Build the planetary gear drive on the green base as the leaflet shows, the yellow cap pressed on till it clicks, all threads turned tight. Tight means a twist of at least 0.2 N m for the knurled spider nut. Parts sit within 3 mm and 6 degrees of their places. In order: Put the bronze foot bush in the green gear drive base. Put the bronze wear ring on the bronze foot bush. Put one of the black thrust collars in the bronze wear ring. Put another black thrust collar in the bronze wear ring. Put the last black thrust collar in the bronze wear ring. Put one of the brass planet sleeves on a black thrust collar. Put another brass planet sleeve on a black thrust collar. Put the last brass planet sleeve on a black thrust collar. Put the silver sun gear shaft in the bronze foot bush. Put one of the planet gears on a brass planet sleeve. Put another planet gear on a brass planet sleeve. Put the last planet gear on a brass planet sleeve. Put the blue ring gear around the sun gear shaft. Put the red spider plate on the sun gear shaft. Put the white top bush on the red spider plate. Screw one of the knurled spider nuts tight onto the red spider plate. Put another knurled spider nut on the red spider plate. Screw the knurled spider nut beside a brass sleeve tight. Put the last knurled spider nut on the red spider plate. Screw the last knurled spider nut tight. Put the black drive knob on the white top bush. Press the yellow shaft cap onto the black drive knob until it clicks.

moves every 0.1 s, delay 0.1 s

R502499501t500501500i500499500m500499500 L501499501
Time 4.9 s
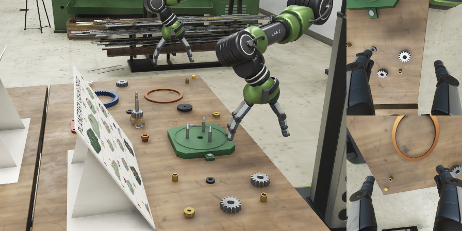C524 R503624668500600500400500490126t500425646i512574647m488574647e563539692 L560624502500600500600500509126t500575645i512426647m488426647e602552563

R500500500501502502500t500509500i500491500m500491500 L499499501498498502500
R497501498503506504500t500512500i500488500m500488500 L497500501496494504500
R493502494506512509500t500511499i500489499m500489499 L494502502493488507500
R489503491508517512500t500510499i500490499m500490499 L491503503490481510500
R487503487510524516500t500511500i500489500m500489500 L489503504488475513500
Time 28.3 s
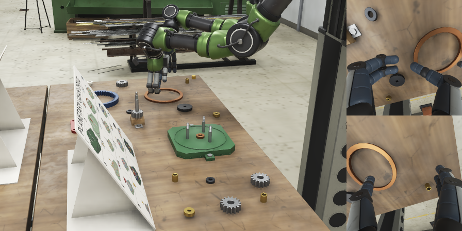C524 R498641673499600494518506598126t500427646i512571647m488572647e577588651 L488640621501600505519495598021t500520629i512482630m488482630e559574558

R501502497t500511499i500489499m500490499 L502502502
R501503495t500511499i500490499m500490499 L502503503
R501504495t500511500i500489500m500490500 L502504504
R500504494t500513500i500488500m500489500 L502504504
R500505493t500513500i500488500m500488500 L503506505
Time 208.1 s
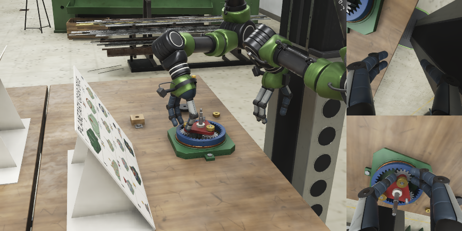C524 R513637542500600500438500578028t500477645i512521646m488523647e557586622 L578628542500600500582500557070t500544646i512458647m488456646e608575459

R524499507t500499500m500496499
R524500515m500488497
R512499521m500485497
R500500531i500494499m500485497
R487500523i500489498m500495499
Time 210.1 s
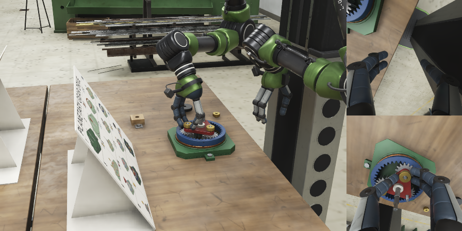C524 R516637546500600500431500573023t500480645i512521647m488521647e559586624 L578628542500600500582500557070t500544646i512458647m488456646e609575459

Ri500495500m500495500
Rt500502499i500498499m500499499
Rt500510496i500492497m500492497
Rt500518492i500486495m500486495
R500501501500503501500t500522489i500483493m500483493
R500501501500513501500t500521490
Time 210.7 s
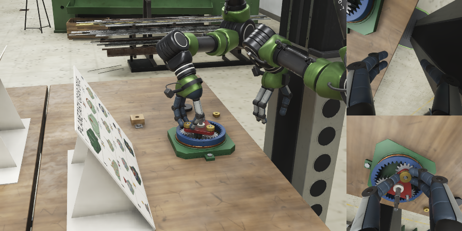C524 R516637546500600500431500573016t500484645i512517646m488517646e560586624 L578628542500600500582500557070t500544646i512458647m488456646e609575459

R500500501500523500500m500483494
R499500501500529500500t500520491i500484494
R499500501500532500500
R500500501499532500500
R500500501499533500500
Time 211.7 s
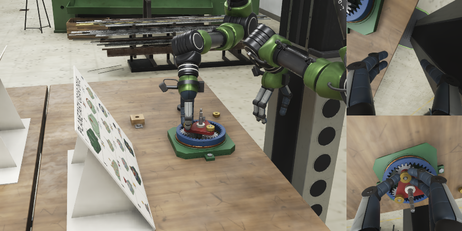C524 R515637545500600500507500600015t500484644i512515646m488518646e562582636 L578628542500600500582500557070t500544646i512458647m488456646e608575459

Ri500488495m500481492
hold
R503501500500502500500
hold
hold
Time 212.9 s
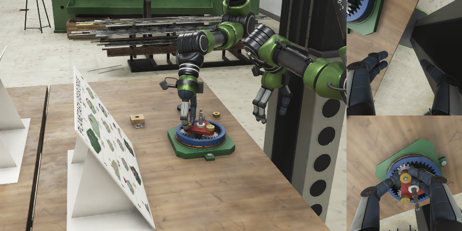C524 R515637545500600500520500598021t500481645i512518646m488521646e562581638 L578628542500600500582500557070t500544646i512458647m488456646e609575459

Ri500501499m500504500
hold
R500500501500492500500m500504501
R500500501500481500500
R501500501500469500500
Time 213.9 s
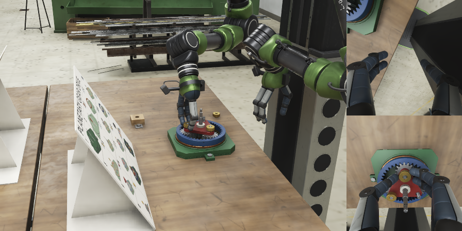C524 R516637546499600501456499590026t500479645i512520645m488526647e562584628 L578628542500600500582500557070t500544646i512458647m488456646e609575459

R500499499500473499500m500496499
R500500501500485500500
Rm500497500
R501500501500499500500
R501500501
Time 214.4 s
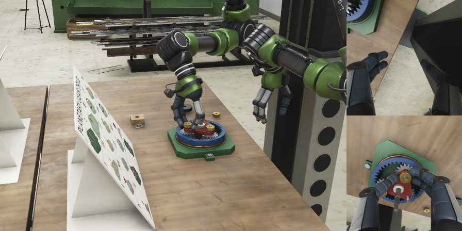C524 R516637545500600499431500572025t500479645i512519645m488523646e560586624 L578628542500600500582500557070t500544646i512458647m488456646e608575459

hold
Rt500503501i500498501m500495500
hold
Rt500504501i500497501m500495500
Rt500505500i500501500m500500499
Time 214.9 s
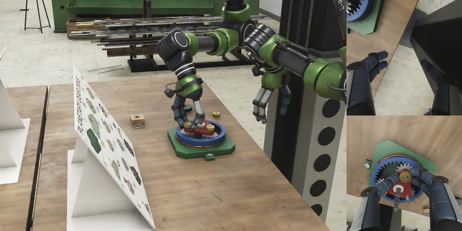C524 R516637546500600500431500573020t500482646i512519647m488519647e560586624 L578628542500600500582500557070t500544646i512458647m488456646e609575459

Rt500501500i500499500m500499500
Rt500509496i500492497m500492497
Rt500517492i500485495m500485495
Rt500521489i500482493m500481493
R500500501500503500500m500483494
R499500501500513500500t500520491
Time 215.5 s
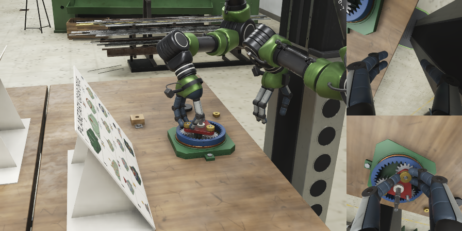C524 R516637546500600500432500573016t500484644i512517646m488517646e560586625 L578628542500600500582500557070t500544646i512458647m488456646e609575459

R499500500500523500500
R499500501500529500500
R500500501500532500500
R501500501500532500500i500487495m500481493
R502501501499533500500
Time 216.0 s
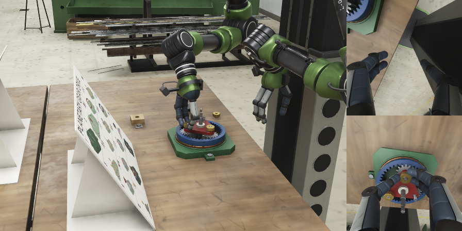C524 R515637545500600501465499594015t500484644i512513645m488519647e562584629 L578628542500600500582500557070t500544646i512458647m488456646e609575459

R502501502499533500500i500490496m500479492
R503501502499533500500
R503501502499533500500
R504501501499530500500
R504501500499521500500i500494497
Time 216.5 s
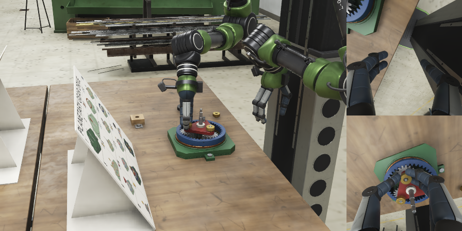C524 R515637545500600500511500599013t500485644i512510644m488520647e562582636 L578628542501600500582500557070t500544646i512458647m488456646e608575459

R505501500i500496498m500480493
hold
hold
hold
Rt500512495i500497499m500486496
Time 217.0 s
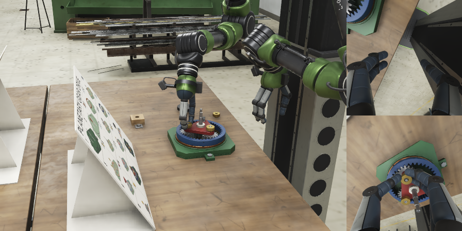C524 R514637545500600500519500598012t500486644i512510645m488521647e562581637 L578628542501600500582500557070t500544646i512458647m488456646e608575459

Rt500503499i500499499m500496499
Rt500499500i500501500m500501500
Rt500497500i500502500m500502500
Rt500497500i500504500m500503501
Rt500494500i500508500m500505500
Rt500489501i500517501m500511501
Ri500518501m500512500
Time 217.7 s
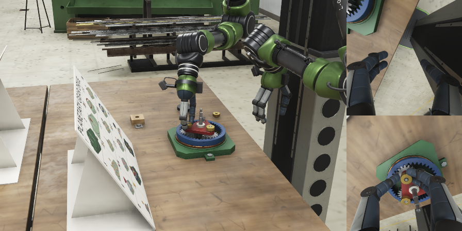C524 R515637545500600500520500598023t500480644i512517645m488524646e562581637 L578628542501600500582500557070t500544646i512458647m488456646e609575459

Ri500514501m500511501
Rt500497500i500504500m500508500
R500498501i500498500
R499490501
R496481498500498500500m500500501
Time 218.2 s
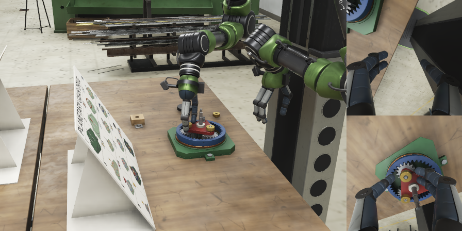C524 R516637545500600500520500598044t500471645i512530646m488536646e562581638 L578628542500600500582500557070t500544646i512458647m488456646e609575459

R486472490500492500500m500494500
R474470481500486500500m500492500
R462472473500480500500m500493500
R456476470500477500500
R454479469500476500500
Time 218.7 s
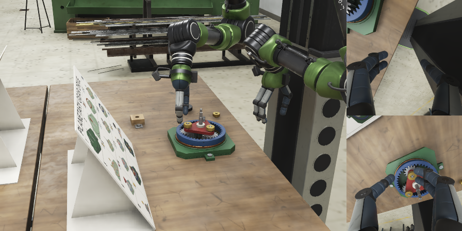C524 R507626539500600500503500600040t500471645i512528646m488529647e556587622 L578628542500600500582500557070t500544646i512458647m488456646e608575459

R458482471500478500500
R466485477500482500500
R476489484500487500500
hold
R496497497
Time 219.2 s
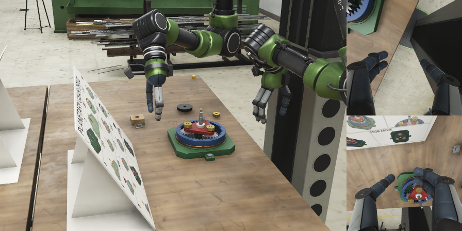C524 R492619527500600500475500597040t500471645i512528646m488528647e543589605 L578628542500600500582500557070t500544646i512458647m488456646e608575459

hold
hold
hold
hold
B497498500
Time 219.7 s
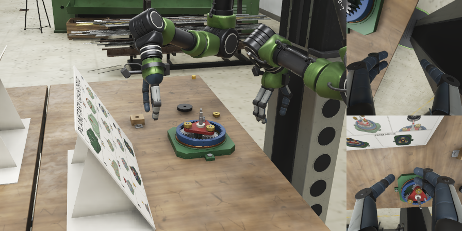C524 R491619527500600500474500597040t500471645i512528646m488528647e543589604 L578628542500600500582500557070t500544646i512458647m488456646e609575459

B490493500
R501499502 B481487500
B472481501
B464476501
B457471501
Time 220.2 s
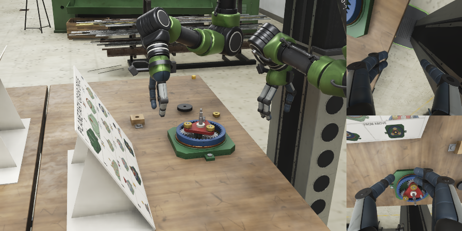C524 R499619538500600500474500597040t500471645i512528646m488528647e551589616 L586628553501600500582499557070t500544646i512458647m488456646e616575470

B451467501
B447464501
B445463501
B444462501
B444462501
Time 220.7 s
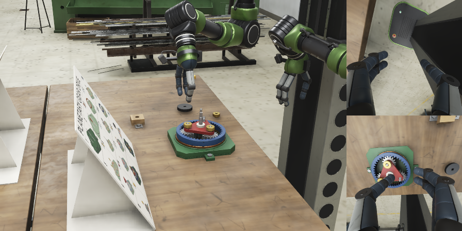C524 R519619566500600500474500597040t500471645i512528646m488528647e570589643 L606628581500600500582500558070t500544646i512458647m488456646e637575498

B446463501
B450466501
B454469501
B460473501
B468478501
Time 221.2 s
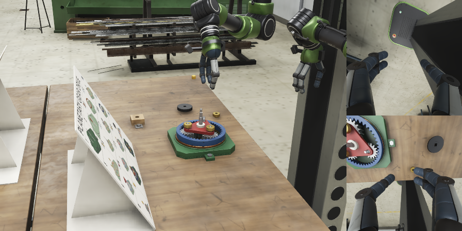C524 R537619592500600500474500596040t500471645i512528646m488528647e588589669 L624628608500600500582500558070t500544646i512458647m488456646e655575524

B476484500
B485490500
hold
hold
hold
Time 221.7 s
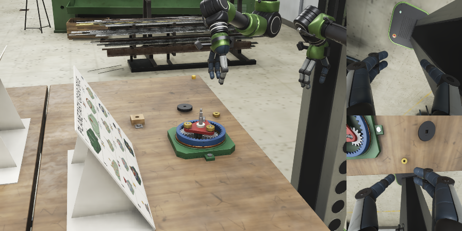C524 R542619598500600500473500596040t500471645i512528646m488528647e593589676 L629628614500600500582500558070t500544646i512458647m488456646e660575531

hold
hold
hold
R502507503
R501517502
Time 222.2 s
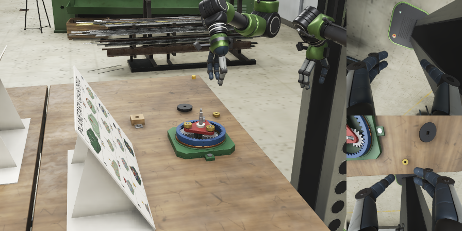C524 R542619598500600500473500596040t500471645i512528646m488528647e593589676 L628628614500600500582500558070t500544646i512458647m488456646e660575531

R501529501
R501538501
R502543502
R503545503
R503543503
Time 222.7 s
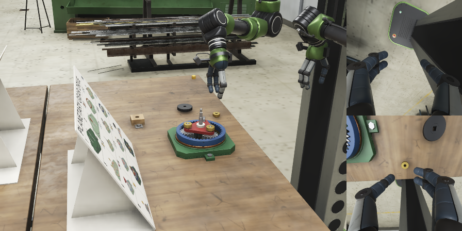C524 R542635598500600500473500596040t500471645i512528646m488528647e595589679 L628628614500600500582500558070t500544646i512458647m488456646e660575531

R503540502
R502532501
R501525501
R500518501
R500514501
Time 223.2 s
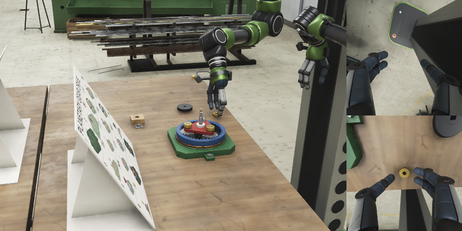C524 R543649599500600500473500596040t500471645i512528646m488528647e596589680 L628628614500600500582500558070t500544646i512458647m488456646e660575531

hold
hold
hold
R501500501500499500500
hold
hold
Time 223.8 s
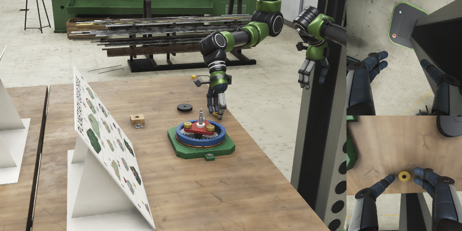C524 R543651599500600500473500596040t500471645i512528646m488528647e596589679 L628628614500600500582500558070t500544646i512458647m488456646e660575531

hold
Rt500504501i500496501m500495500
hold
Rt500505500i500496500m500495500
Rt500506500i500494500m500495500
Rt500506500i500494500m500495500
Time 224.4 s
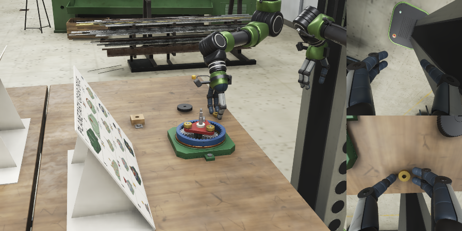C524 R543651599500600500473500596031t500476646i512524647m488523647e596589679 L628628614500600500582500558070t500544646i512458647m488456646e660575531

Rt500506500i500495500m500495500
Rt500506500i500494500m500495500
Rt500501500i500494500m500495500
Ri500499500m500495500
Rt500504498i500497498m500498499
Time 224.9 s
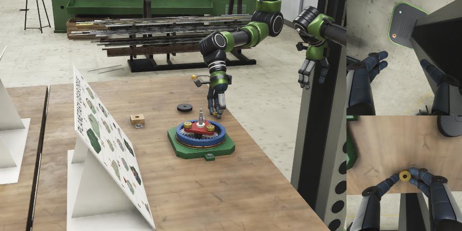C524 R543651599500600500473500596019t500481646i512518648m488516647e596589679 L628628614500600500582500558070t500544646i512458647m488456646e660575531

Rt500510497i500495498m500497499
Rt500513495i500492497m500495497
R500495500t500510497m500495498
R500485499m500494498
R497475492500497500500t500508498
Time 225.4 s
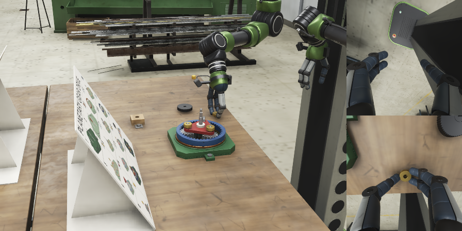C524 R543650599500600500473500596017t500483645i512519647m488516647e596589679 L628628614500600500582500558070t500544646i512458647m488456646e660575531

R493466480500492500500
R488464466500486500500
R484465455500482500500
R481471449500479500500
R480476445500477500500
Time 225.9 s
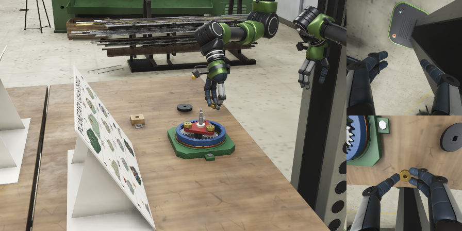C524 R539637587500600500457500590017t500483646i512519647m488516647e585588666 L628628614500600500582500558070t500544646i512458647m488456646e660575531

R480482444499476500500
R480488444499477500500
R483493451499480500500t500509496i500491497
R487496461500484500500t500511496i500490497m500493497
R492497475500489500500i500489497m500492497
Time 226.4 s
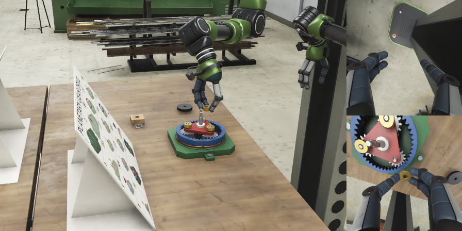C524 R531631563500600500430500571017t500483645i512519647m488516647e569580643 L628628614500600500582500558070t500544646i512458647m488456646e660575531

Rt500511496
R499499497t500509497i500490497m500493498
Rt500508497i500492497m500494498
hold
hold
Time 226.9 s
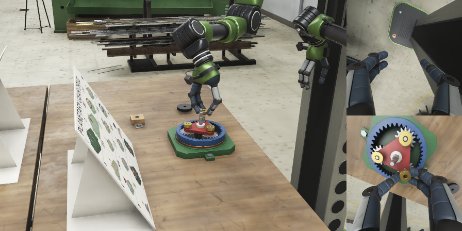C524 R529631558500600500425500566017t500483645i512519647m488516646e567578640 L628628614500600500582500558070t500544646i512458647m488456646e660575531

R500501501
R501503502
R501506502
R501508502
R501509502
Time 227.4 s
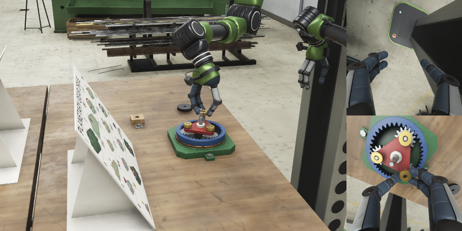C524 R529633558500600500425500566017t500483645i512519647m488516646e567578640 L628628614500600500582500558070t500544646i512458647m488456646e660575531

R501509502
R501506502
R500503501
hold
hold
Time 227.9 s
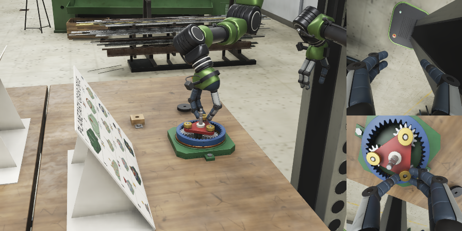C524 R530636558500600500425500566017t500483645i512518647m488516646e567578640 L628628614500600500582500558070t500544646i512458647m488456646e660575531

hold
Rt500504499i500496499m500498499
Rt500501500i500500501m500500501
Rt500499500i500502500m500502500
Rt500498500i500503500m500503500
Rt500496499i500504499m500504499
hold
Rt500497500i500501500m500503500
hold
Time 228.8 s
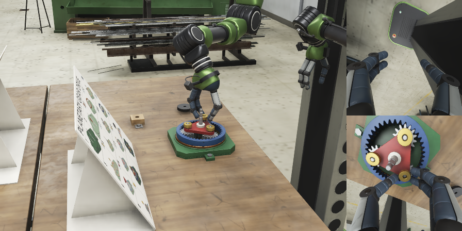C524 R529636558500600500425500566027t500478645i512523646m488520646e567578640 L628628614500600500582500558070t500544646i512458647m488456646e660575531

R501499507
R499498518
R496498519
R492499507
R487499493t500504499
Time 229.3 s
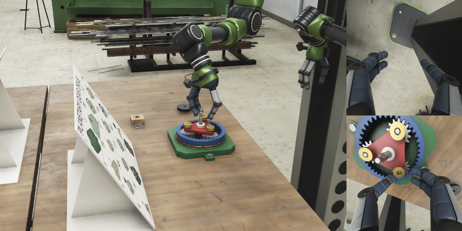C524 R529635562500600500425500566032t500472647i512522647m488521646e567579643 L628628614500600500582500558070t500544646i512458647m488456646e660575531

R481499486
R487500481t500508498
R503500477t500511498
R518500481t500510498
R525499495t500502500
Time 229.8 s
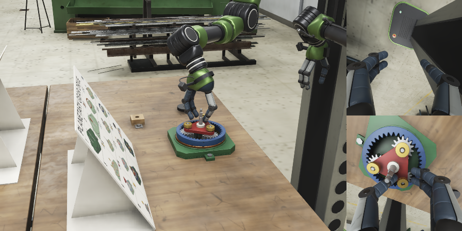C524 R527636554500600500425500566026t500480645i512522647m488523647e564575636 L628628613501600500582500558070t500544646i512458647m488456646e660575531

R524498509t500498500m500499500
R523500517t500497501m500492499
R512500522m500489498
R496501528i500493499m500489498
R484501522i500489498m500497499
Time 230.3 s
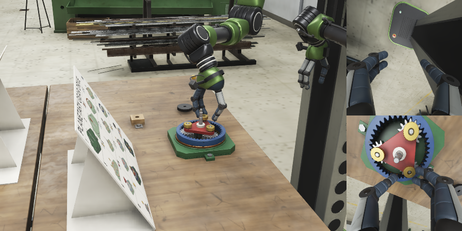C524 R532635560500600500425500566029t500477646i512526648m488521646e569580643 L628628614500600500582500558070t500544646i512458647m488456646e659575531

R479499506m500501500
R481500492i500499500
R479499485i500501500
R486500480t500506498
R503500477t500509498
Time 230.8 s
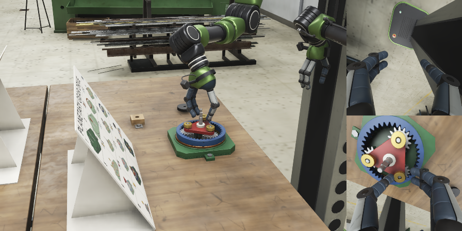C524 R525635558500600500425500566032t500472647i512521647m488521646e564576638 L629628614500600500582500558070t500544646i512458647m488456646e660575531

R518500482t500508498
R525499495t500502499
R524498508t500499500
R523499517m500492499
R512500522m500488498
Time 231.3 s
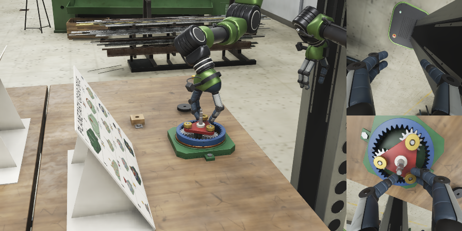C524 R531635556499600499425500566033t500478645i512528648m488529648e568578639 L628628614501600500582500558070t500544646i512458647m488456646e659575531

R496501528m500489498
R484501522i500489498m500496499
R479499506m500501500
R481500492i500498500
R479499485i500501500
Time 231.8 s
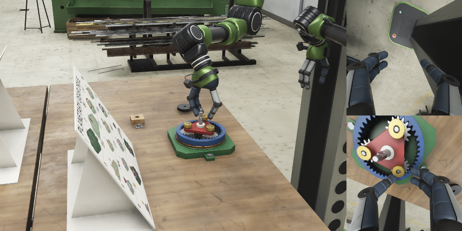C524 R528636561500600500425501566031t500472646i512520646m488521646e567578642 L629628614500600500581500558070t500544646i512458647m488456646e660575531

R486500481
R503500477t500508499
R519500482t500508499
R525498495t500502500
R524498509
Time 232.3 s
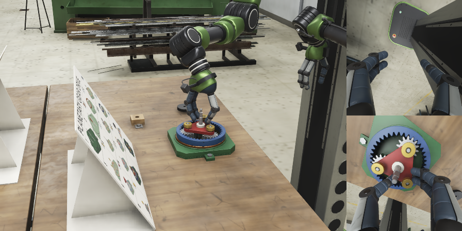C524 R528636554500600500425500566030t500479645i512522646m488529648e565575636 L628628614501600500582500558070t500544646i512458647m488456646e659575531

R523500517t500498500
R512500522m500488498
R496501528t500499500i500493499m500489498
R484501522i500489498m500496499
R479499506m500501500
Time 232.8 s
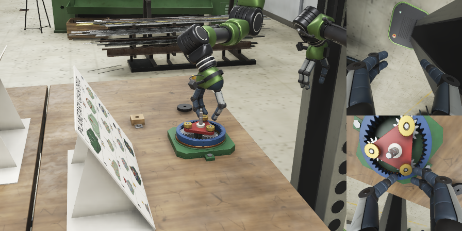C524 R530636562500600500425500566027t500477645i512523647m488519646e569580644 L629628614500600500582500558070t500544646i512458647m488456646e660575531

R481500492i500499500
R479499485
R486499481t500506499
R503500477t500509498i500501500
R519500481t500508498
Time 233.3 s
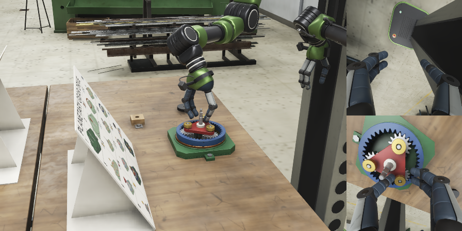C524 R525636556500600500425500566028t500476646i512521647m488521646e563575637 L628628613500600500582500558070t500544646i512458647m488456646e660575531

R525499495t500502499
R521498505t500499500
Rt500498501m500492499
Rm500488498
R505500501m500486498
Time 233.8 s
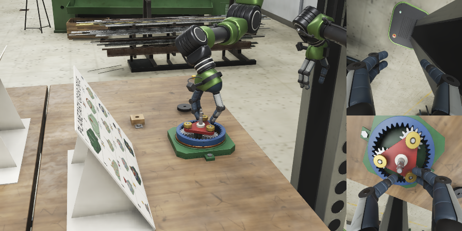C524 R531636555499600500425500566034t500477645i512526647m488531648e567577638 L628628614500600500582500558070t500544646i512458647m488456646e659575531

Ri500495499m500485497
Ri500494499m500484496
Ri500493499m500482496
Ri500492499m500481495
Ri500491499m500480495
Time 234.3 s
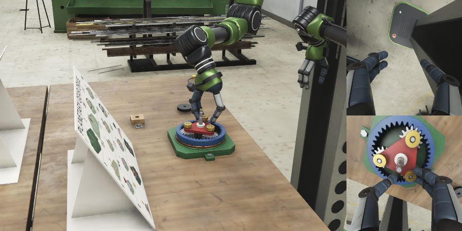C524 R531636556499600500425499566034t500477646i512526647m488529648e567577639 L628628614501600500582500558070t500544646i512458647m488456646e659575531

R506500500i500491498m500480494
R510500505i500490498m500479494
R513500512m500479493
R504500520i500488497m500480493
R491500525i500485496
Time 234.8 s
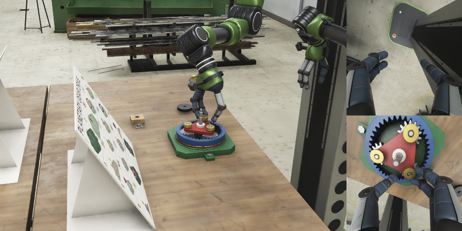C524 R532636559499600500425500566025t500477646i512528648m488510642e569579642 L628628614501600500582500558070t500544646i512458647m488456646e659575531

R482500515i500485496m500505502
R480499500m500513505
R481500488i500504501m500513505
R480499483i500507502
R492500480t500507498i500507502m500504501
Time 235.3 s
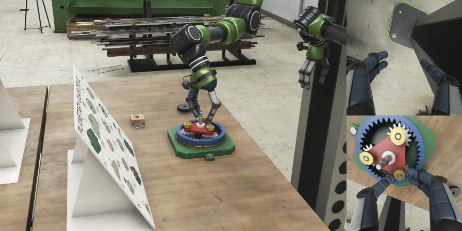C524 R526636559500600500425500566031t500471647i512518645m488520646e565577639 L629628614500600500581500558070t500544646i512458647m488456646e660575531

R510500477t500508498i500504501
R523499487t500505499
R526498500t500501500
R523499513t500499500
R520500519m500489498
